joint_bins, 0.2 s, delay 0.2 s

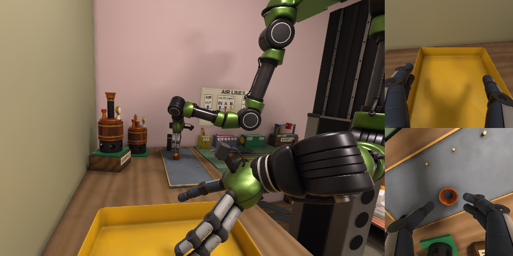R joints 17 6 96 -41 -102 -95, 461 -408 76, 0 0 -100, 35 94 0, 54, tips 0 -36 146, 12 35 147, -12 35 147. L joints 25 -6 106 61 -85 38, 565 268 149, 81 -12 -58, -16 -99 -3, 126, tips 0 75 145, 12 -74 147, -12 -74 147. Torso joints 738. Base. Camera 640 551 361, -25 -95 -18, -97 25 6

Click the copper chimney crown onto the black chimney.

128 127 119 129 135 134 110 128 128 128 128 128 128 128 128 128 128 128 128 128 128 128 255 128 128 128 128 128 128 128 128 128 128 128 128 128
